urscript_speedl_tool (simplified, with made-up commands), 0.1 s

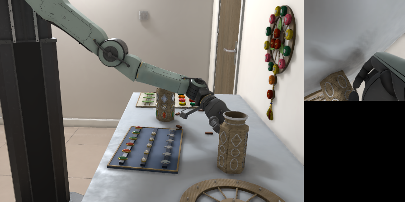R 241 361 811, -9 5 -99, 83 56 -4, 2, tips 23 40 129, 24 70 131, 8 54 75, -14 52 67. Camera 431, 0 29 96, 100 -1 0

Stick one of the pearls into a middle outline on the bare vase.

speedl(in_tool([0.000, 0.000, 0.000, 0.00, 0.00, 0.00]), a=5)
rq_move(255)
set_thumb([0.000, 0.000, 0.000])
set_index([0.000, 0.000, 0.000])
set_middle([0.000, 0.000, 0.000])
set_ring([0.000, 0.000, 0.000])
